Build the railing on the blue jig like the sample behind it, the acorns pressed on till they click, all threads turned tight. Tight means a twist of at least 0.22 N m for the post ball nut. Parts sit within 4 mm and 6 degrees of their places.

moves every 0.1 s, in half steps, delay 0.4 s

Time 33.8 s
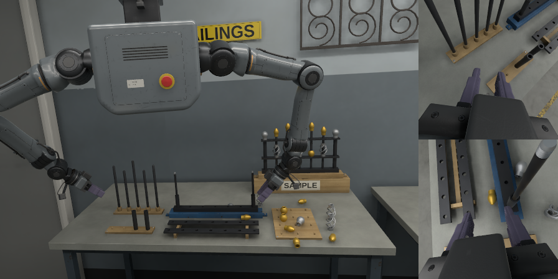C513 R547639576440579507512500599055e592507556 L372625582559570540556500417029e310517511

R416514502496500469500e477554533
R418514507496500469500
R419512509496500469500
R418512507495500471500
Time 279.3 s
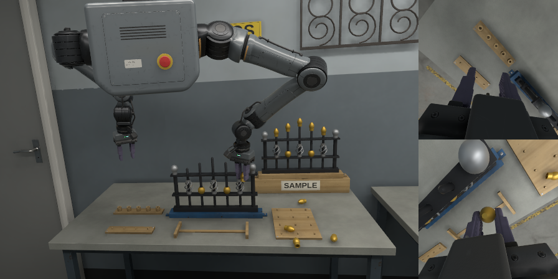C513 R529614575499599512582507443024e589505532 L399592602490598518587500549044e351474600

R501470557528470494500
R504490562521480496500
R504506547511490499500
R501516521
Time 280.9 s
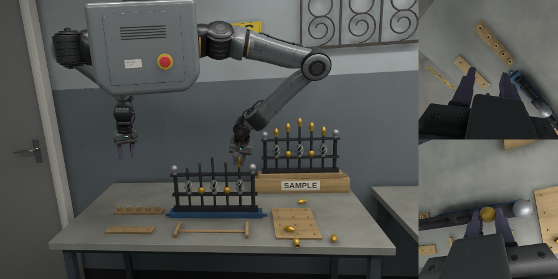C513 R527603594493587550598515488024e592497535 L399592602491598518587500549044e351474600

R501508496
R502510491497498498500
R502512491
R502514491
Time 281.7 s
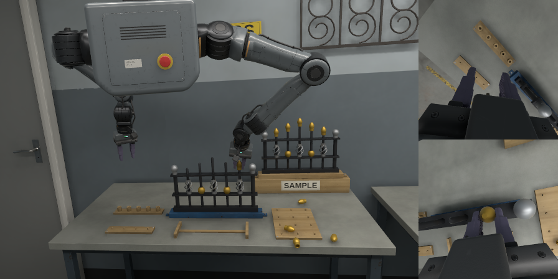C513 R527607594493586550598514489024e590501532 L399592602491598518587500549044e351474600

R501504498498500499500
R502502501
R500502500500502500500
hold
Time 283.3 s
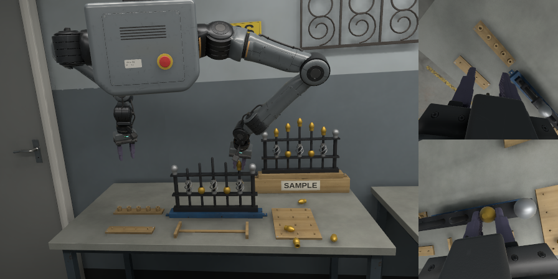C513 R527607594493587549598515488033e590501532 L399592602490598518587500549044e351474600

R501486493
R504470485
R511468476
R518478468498500499500e516450538
R531506451486500499500e514446557
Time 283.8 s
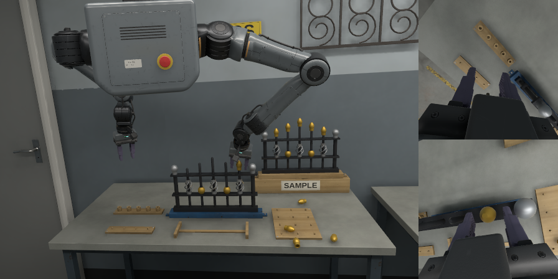C513 R527607594493587549598515488050e590501532 L399592602490598518587500549044e351474600

R551536436473498499500
R561558426463498499500
R563568425457498499500
R563570425456496498500
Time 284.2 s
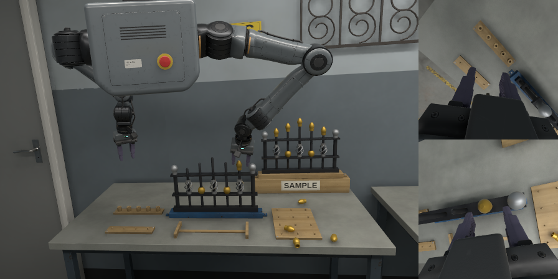C513 R529601588493587549598514488050e593492538 L399592602491598517587500549044e351474600

R565568424453496498500
R564568423450496499500
R563568425452496500500
R561568426452496500500
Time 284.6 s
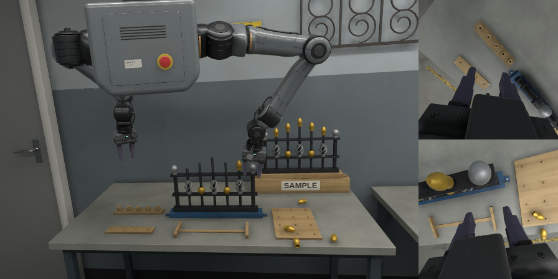C513 R541612573493597525598510486050e594484547 L399592602490598518587500549044e351474600

R560566425452494500500
R558566426453494501500
R557566425453494501500
R549564432463494501500
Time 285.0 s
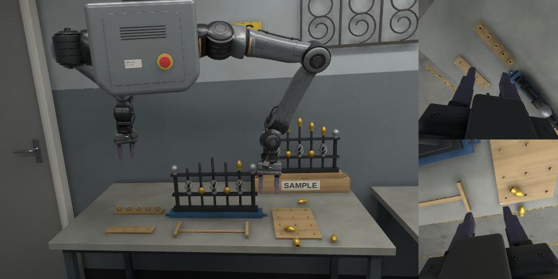C513 R556627557494599490599504487050e593493542 L399592602490598518587500549044e351474600

R539564441476496501500
R525554459487498500500
R507540478494498501500
R501524493
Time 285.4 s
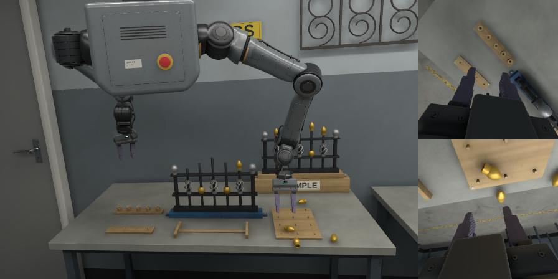C513 R570642540495590456599500490050e585513539 L399592602490598518587500549044e351474600

hold
hold
hold
R499514494
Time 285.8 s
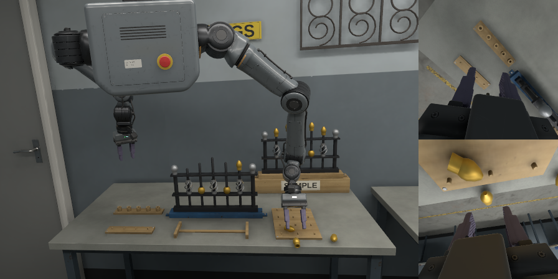C513 R575653531495584445600500491050e576526541 L399592602490598518587500549044e351474600

R499528489
R496538486
R498542486
R499534489
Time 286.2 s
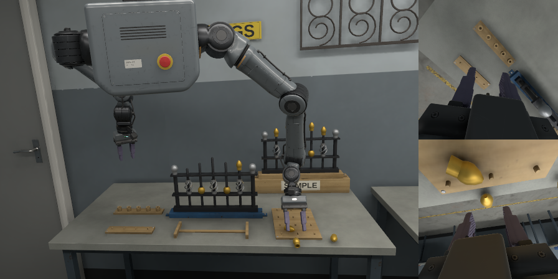C513 R575654531495584446600500492050e575527541 L399592602490598518587500549044e351474600

R499522492
R501512496
hold
hold
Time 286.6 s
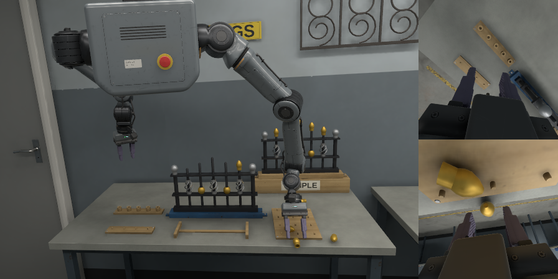C513 R575662528495584445600500492050e569534542 L399592602490598518587500549044e351474600

hold
R500500500500500500460
R500500500500500500460
R500500500500500500460
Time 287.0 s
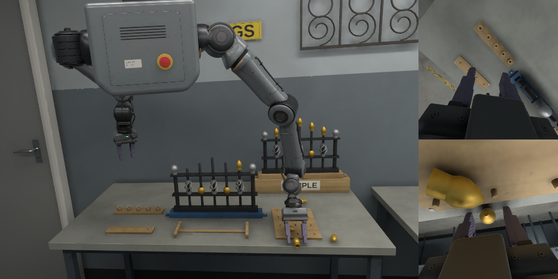C513 R575665527495584446600500492050e566537543 L399592602490598518587500549044e351474600

hold
hold
R500500500500500500463
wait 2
R500498500
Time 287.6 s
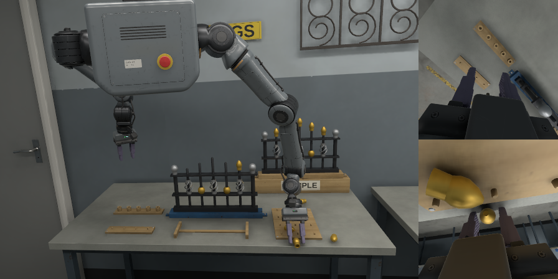C513 R575665527495584446600500492029e566537543 L399592602490598518587500549044e351474600

R500486500
R499472502
R487458507
R467448519503500500500
R441446535513494500500
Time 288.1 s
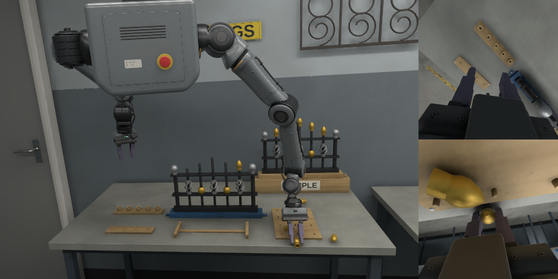C513 R575664527495584446600500492025e567536543 L399592602490598518587500549044e351474600

R423444546521488499500
R409446553530484501500
R404450557534480502500
R404452557536480503500
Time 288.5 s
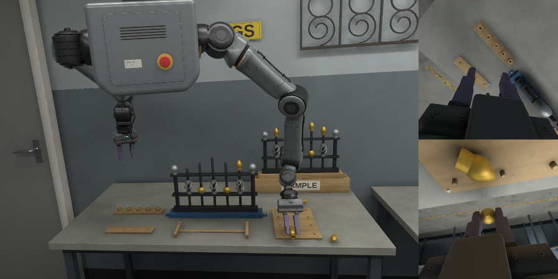C513 R570655530496585448600500493025e574529539 L399592602491598518587500549044e351474600

R403450558537480504500
R403450558536480506500
R403450558535480507500
R402448560537480509500e503494500
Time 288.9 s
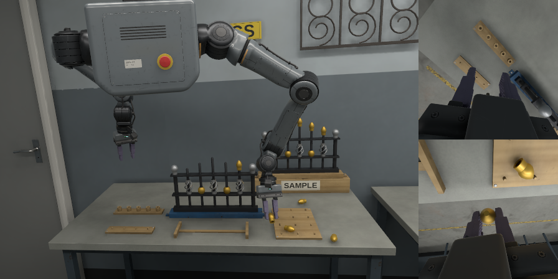C513 R551643541502595468600499506025e583517535 L399592602491598518587500549044e351474600

R402448560537480509500e500500497
R403448558537478511500
R401448557536478513500
R400446558536480513500
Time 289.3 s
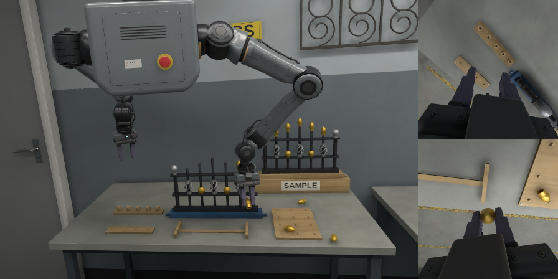C513 R529632554501600496598500521025e585513534 L399592602490598518587500549044e351474600

R399446560536480513500
R398444557536478516500
R398444557535478517500
R399444560533480519500
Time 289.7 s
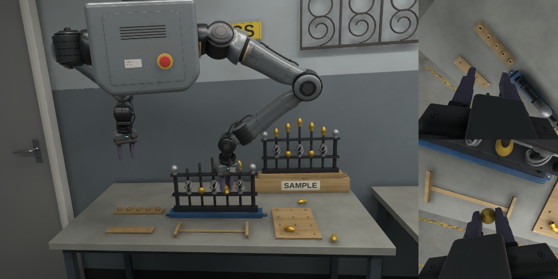C513 R508620567491597521593501536025e584514532 L399592602490598518587500549044e351474600

R400444561531480519500
R412448566528482517500
R427456567523484516500
R457474568516490512500
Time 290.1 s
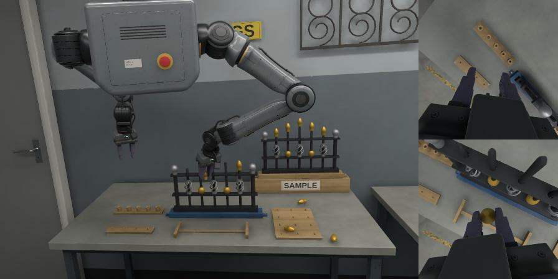C513 R486608579475587543586500550025e577524529 L399592602490598518587500549044e351474600

R486492566508494506500
R502508545
R503516522
R502514507e500502510
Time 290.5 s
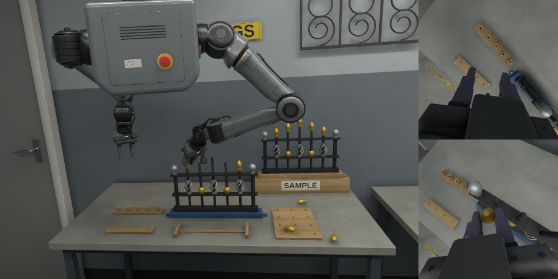C513 R468598593459574554579500561025e570532531 L399592602490598518587500549044e351474600

Re502500507
hold
hold
R498508499
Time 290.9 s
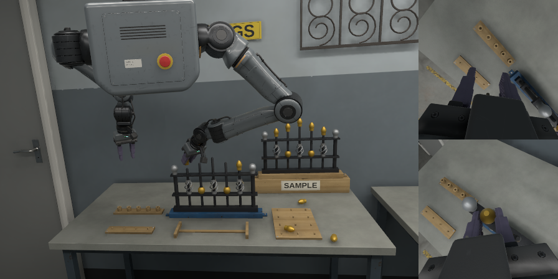C513 R467600602457572555578500562025e569534536 L399592602490598518587500549044e351474600

R500514500503500500500
R500516500
R500516500
R500516500
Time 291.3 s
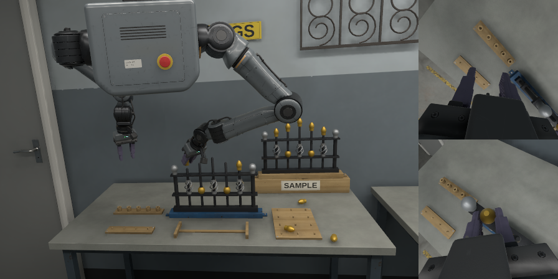C513 R467600602457572555579500562025e570534537 L399592602490598518587500549044e351474600

R500516500
R501514498498500499500
R502514497
R502512497498500499500
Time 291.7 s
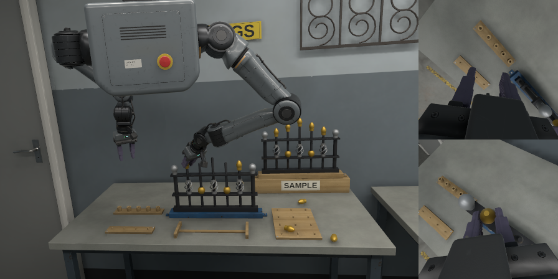C513 R467604602457571556578499562025e568535537 L399592602490598518587500549044e351474600

R503514492497500498500
R505518491497500495500
R506520489495498493500
hold
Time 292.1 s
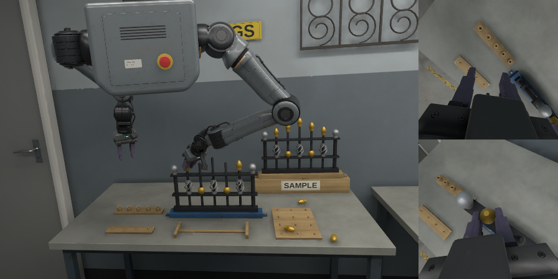C513 R467606602457571556579499562025e567536536 L399592602490598518587500549044e351474600

hold
R502514494495500496500
R502510497497500498500
R501506498498500499500
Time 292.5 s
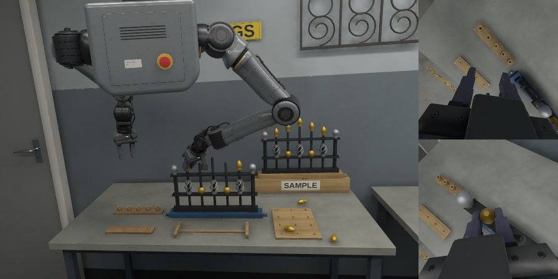C513 R468607601457572555578499562025e567536536 L399592603490598518587500549044e351474600

R500504500
R500504500500500500500
hold
hold
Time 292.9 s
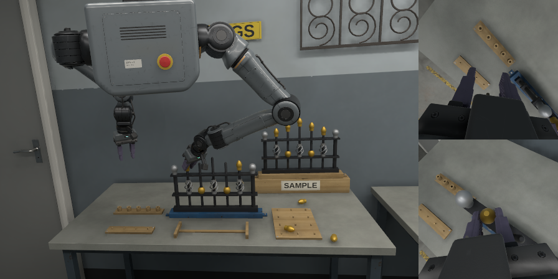C513 R468607601458572555578499562025e568536536 L399592602490598518587500549044e351474600

R500500500500500500500
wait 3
R500500500500500500519
hold
hold
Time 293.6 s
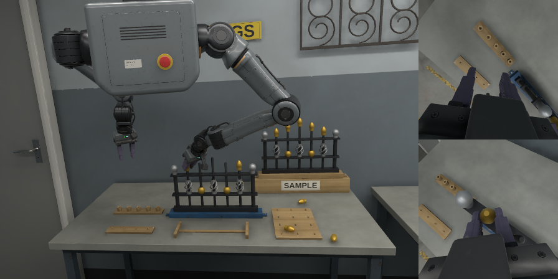C513 R468606602457572555578499562025e568536536 L399592602490598518587500549044e351474600

hold
hold
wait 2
R506490492
R514474483498500499500
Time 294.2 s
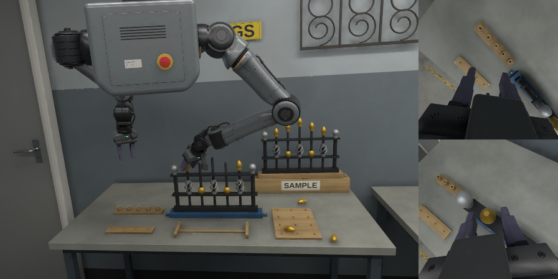C513 R468606602457572555578499562044e568536536 L399592602490598518587500549044e351474600

R535456479
R555440482501498496500
R583434495501494486500
R602436507503488477500
R611444514502484468500
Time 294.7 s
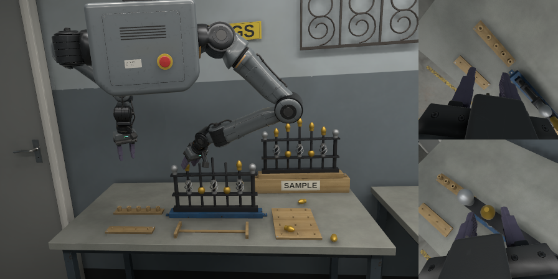C513 R470602599458572555578499562044e570534536 L399592602491598518587500549044e351474600

R616450515501480463500
R618458519503478461500
R622466520501478460500
R624476517498478460500
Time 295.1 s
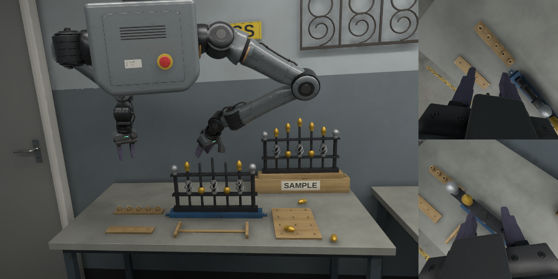C513 R486590598462575554575490566044e585514540 L399592602491598518587500549044e351474600

R626486518497478462500
R628496520497476462500
R627504517494476462500
R626518516493476461500
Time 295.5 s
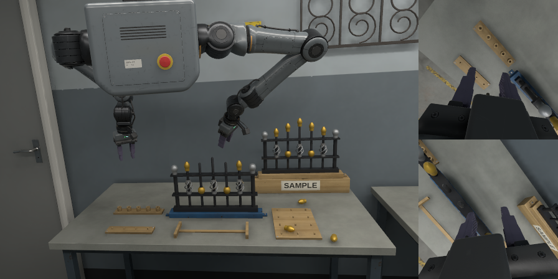C513 R515580602479584549554468578044e594481553 L399592602491598518587500549044e351474600

R622534517491476463500
R611554514490476464500
R602572512490476464500
R587588510489474463500
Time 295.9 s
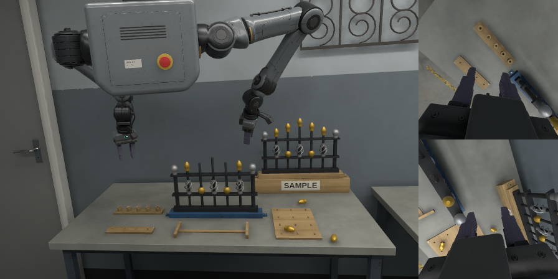C513 R543580606496590544529459586044e591456560 L399592602491598518587500549044e351474600

R575598508487474464500
R566604507485476465500
R563608504485478465500
R559610506483476466500
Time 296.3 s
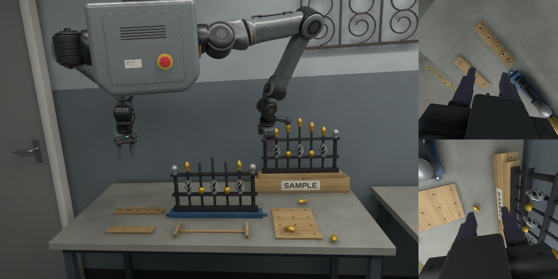C513 R567593610513591539500461592044e592461560 L399592602490598518587500549044e351474600

R559610506482476465500
R559608509482478468500
R558610508482480471500
R554604510486484479500
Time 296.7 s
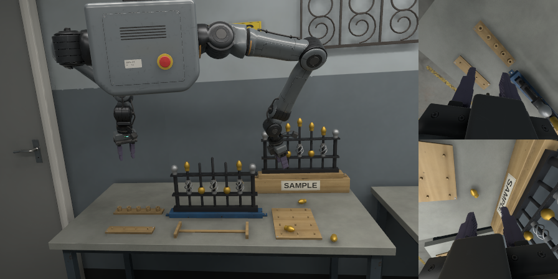C513 R582616611530590532474475593044e593488552 L399592602490598518587500549044e351474600

R545596510492490488500
R533572511498496493500
R515546510
R507522508
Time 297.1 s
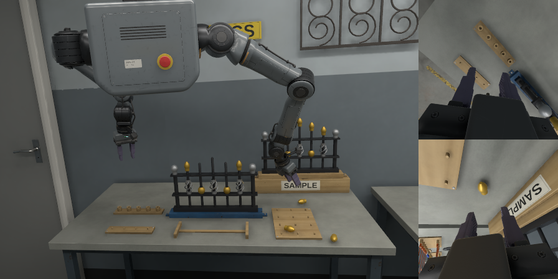C513 R596640612546585526456496590044e584515549 L399592602490598518587500549044e351474600

R502508504
hold
hold
R505512504500500500507
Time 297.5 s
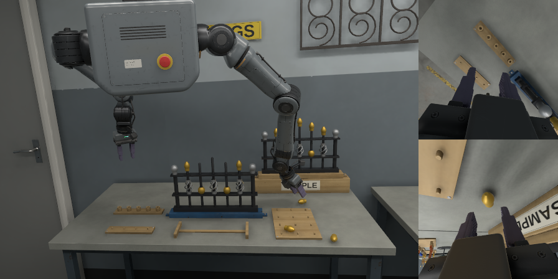C513 R602654614548584525453501588044e572529554 L399592602490598518587500549044e351474600

R511528506
R509538507
R509540507
R509534507
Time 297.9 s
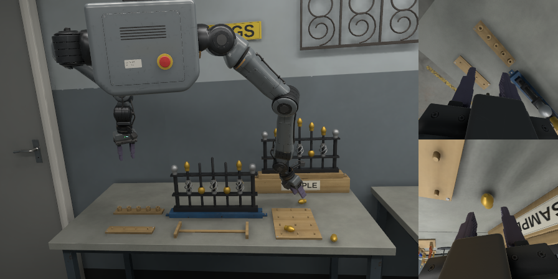C513 R602654614548584525453500588044e571530554 L399592602490598518587500549044e351474600

R506522505
R503510502
hold
hold
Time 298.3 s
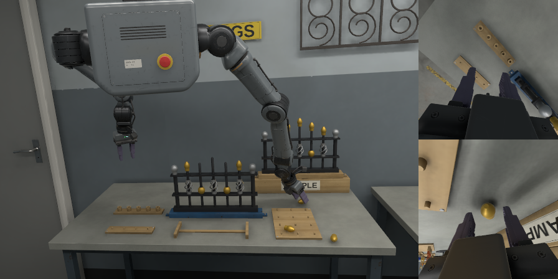C513 R605663616548584525453500588051e562537559 L399592602490598518587500549044e351474600

hold
R501500498500500500460
R501500498500500500460
R500500500500500500460
hold
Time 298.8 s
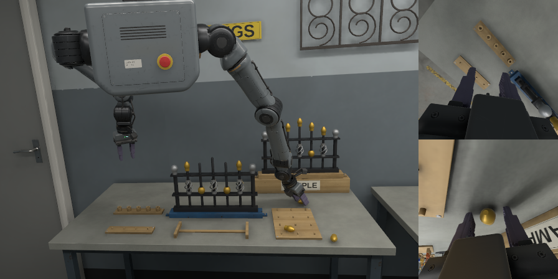C513 R606665616548584525453500588051e556540563 L399592602490598518587500549044e351474600

R500500500500500500460
R500500500500500500468
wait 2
R500492500
R500480500
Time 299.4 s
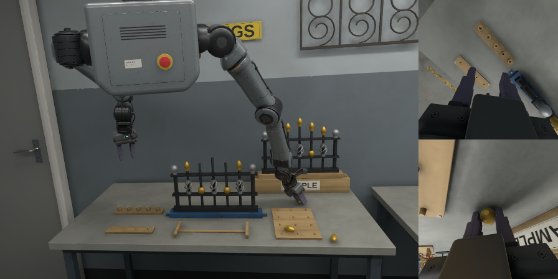C513 R606665616548584525453500588026e557540563 L399592602490598518587500549044e351474600

R494464501
R478448498499502502500
R453438495495506509500
R426434497492512519500
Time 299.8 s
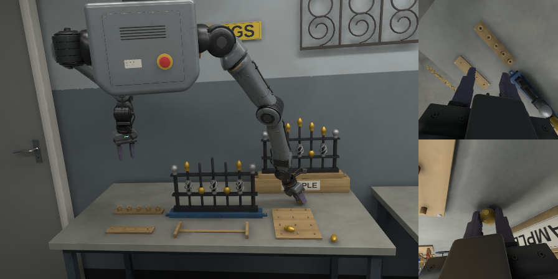C513 R605664616548584525453500588025e558540562 L399592602490598518587500549044e351474600

R409432499488518528500
R403434497485522534500
R403436494486524537500
R401438493487524538500
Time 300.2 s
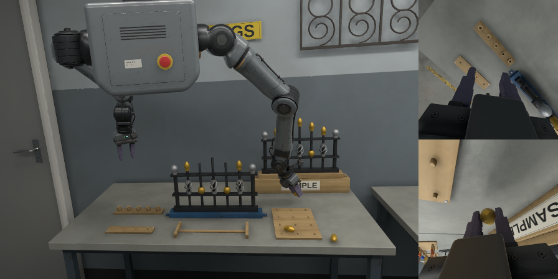C513 R598652615545586522456500590025e571530555 L399592602491598517587500549044e351474600

R400438494489524540500
R398438496489524540500e507488508
R399436499492524539500
R399434499493524541500
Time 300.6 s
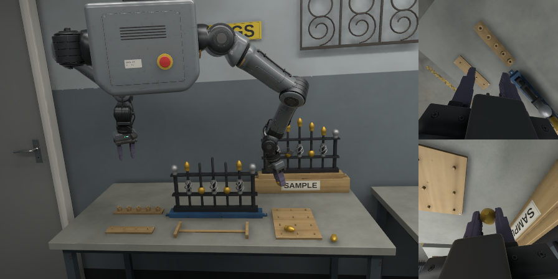C513 R577637615524597508471499596025e579522552 L399592602491598518587500549044e351474600

R397436498495524542500
R396434499498524542500
R398432500499524543500
R399432502500524541500
